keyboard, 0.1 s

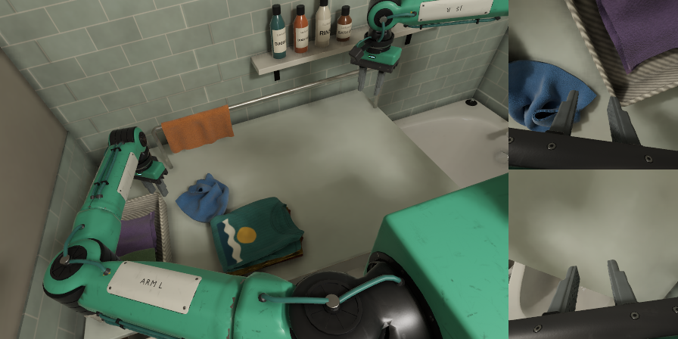R 265 504 726, 0 100 1, -78 0 62, 36. L -390 680 557, 1 100 -1, -94 1 34, 37. Base. Camera 820, -10 74 67, 99 13 0

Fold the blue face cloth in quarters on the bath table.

L> d1 f4 w5 e4
